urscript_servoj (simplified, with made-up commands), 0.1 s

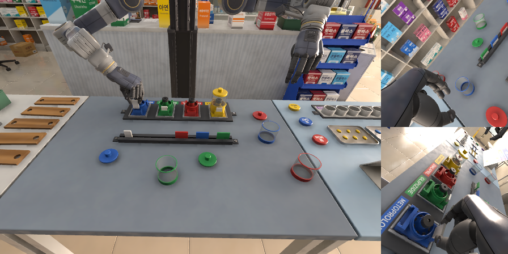R joints 68 63 -91 103 95 -75 -59, 387 -172 79, 0 0 -100, 1 100 0, 10, tips 15 29 124, 15 63 125, 7 45 62, -10 42 56, -22 42 51. L joints 95 87 -82 107 96 -62 -10, 425 373 203, 0 0 -100, -93 36 0, 29, tips 15 -25 125, 23 -69 126, 6 -69 125, -10 -40 66, -21 -39 60. Torso joints 566. Base. Camera 982 36 445, -77 1 -64, 0 100 2
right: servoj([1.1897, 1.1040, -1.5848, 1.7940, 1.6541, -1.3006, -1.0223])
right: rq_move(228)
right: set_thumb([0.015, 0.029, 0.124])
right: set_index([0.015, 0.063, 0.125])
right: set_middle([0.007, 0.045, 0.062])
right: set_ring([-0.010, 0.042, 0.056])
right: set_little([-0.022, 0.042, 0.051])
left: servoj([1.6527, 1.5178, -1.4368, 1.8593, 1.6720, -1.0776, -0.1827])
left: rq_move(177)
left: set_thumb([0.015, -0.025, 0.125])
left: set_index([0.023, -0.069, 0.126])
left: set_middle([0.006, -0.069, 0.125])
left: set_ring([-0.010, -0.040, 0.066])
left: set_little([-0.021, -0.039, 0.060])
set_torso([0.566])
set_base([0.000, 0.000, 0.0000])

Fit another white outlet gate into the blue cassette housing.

right: servoj([1.1862, 1.1043, -1.5833, 1.7959, 1.6502, -1.2963, -1.0089])
right: rq_move(255)
right: set_thumb([0.016, 0.041, 0.121])
right: set_index([0.017, 0.052, 0.122])
right: set_middle([0.007, 0.045, 0.063])
right: set_ring([-0.011, 0.043, 0.056])
right: set_little([-0.021, 0.041, 0.051])
left: set_thumb([0.016, -0.025, 0.125])
left: set_middle([0.006, -0.068, 0.125])
left: set_little([-0.021, -0.039, 0.059])
set_base([0.000, 0.000, -0.0003])
